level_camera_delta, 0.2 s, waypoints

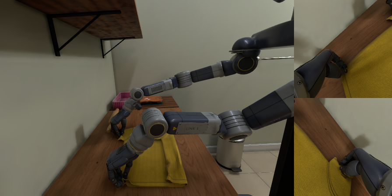R -165 377 653, -1 100 0, -92 -1 -40, 0, tips 14 43 124, 22 52 126, 1 50 125, -12 46 122, -27 49 109. L -105 378 377, -1 100 0, 100 1 -4, 0, tips 15 -39 125, 21 -52 126, 6 -51 126, -12 -47 122, -28 -49 109. Base. Camera 394, -1 27 96, 100 5 0

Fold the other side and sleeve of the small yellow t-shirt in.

R502493501499504502500t507539477i496475487m503490494r500501500l500500500 L501498500500500502500t505457475i498523489m499514493r500499500l500500500 B500500500
